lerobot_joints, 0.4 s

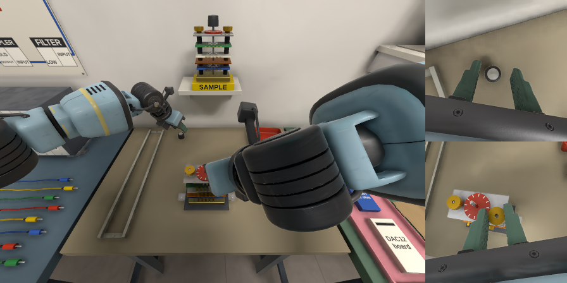R joints 142 25 -95 136 -115 81 96, 425 -25 170, 61 22 -76, 34 -94 1, 22. L joints 120 27 -94 69 -96 56 15, 720 137 54, 43 -26 -87, -50 -87 1, 42. Torso joints 347. Base. Head 0 43. Camera 217 0 443, 73 0 -68, 0 -100 0
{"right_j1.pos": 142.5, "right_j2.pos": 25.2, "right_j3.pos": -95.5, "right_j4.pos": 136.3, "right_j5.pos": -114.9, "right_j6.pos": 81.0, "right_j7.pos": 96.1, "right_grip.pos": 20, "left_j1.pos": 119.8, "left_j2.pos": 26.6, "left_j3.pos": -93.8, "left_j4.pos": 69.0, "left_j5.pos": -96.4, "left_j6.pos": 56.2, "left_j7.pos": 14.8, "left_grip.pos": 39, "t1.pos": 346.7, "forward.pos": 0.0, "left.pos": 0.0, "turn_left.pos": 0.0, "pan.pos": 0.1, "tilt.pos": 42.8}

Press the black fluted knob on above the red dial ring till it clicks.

{"right_j1.pos": 140.8, "right_j2.pos": 24.8, "right_j3.pos": -96.6, "right_j4.pos": 133.8, "right_j5.pos": -117.0, "right_j6.pos": 79.9, "right_j7.pos": 94.4, "right_grip.pos": 0, "left_j1.pos": 117.2, "left_j2.pos": 26.1, "left_j3.pos": -94.5, "left_j4.pos": 67.9, "left_j5.pos": -98.1, "left_j6.pos": 53.6, "left_j7.pos": 15.3, "left_grip.pos": 39, "t1.pos": 346.7, "forward.pos": 0.1, "left.pos": 0.0, "turn_left.pos": 0.0, "pan.pos": 0.1, "tilt.pos": 42.8}
